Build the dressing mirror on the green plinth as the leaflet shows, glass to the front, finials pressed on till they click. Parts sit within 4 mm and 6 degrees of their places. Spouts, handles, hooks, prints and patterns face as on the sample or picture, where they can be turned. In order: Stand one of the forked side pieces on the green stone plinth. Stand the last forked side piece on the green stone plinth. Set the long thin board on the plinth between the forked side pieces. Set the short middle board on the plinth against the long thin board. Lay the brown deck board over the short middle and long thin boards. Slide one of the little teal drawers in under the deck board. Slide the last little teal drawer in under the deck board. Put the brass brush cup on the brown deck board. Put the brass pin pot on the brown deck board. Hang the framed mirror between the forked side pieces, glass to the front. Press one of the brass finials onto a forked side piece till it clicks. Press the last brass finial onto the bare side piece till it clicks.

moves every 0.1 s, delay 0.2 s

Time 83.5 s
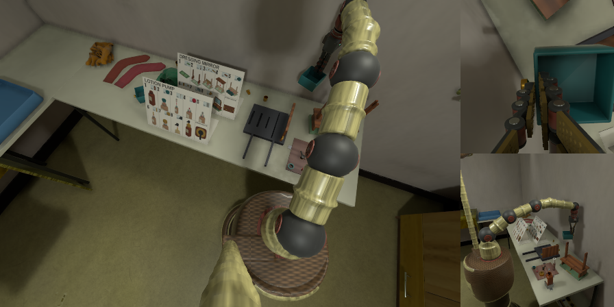C567 R614671441500600500429500430004e578588341 E502567

R520476459499532500500
R521487458500534500500
R521494458499535500500
R521499458499535500500
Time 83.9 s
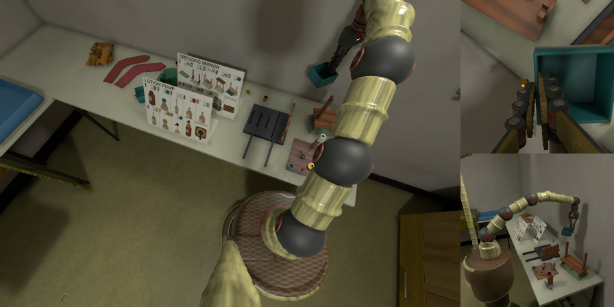C567 R622656426500600500406500467004e580572331 E502567

R522500458499534500500
R521501457500534500500
R521500457500534500500
R521500457499535500500
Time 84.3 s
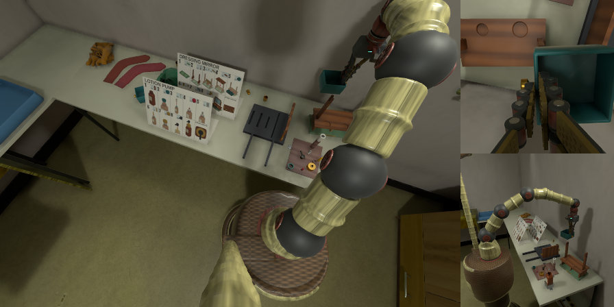C567 R631656409499600500402499518004e582562320 E502567

R521500458499535500500
R522501458499534500500
R521501458499534500500
R521502458500534500500
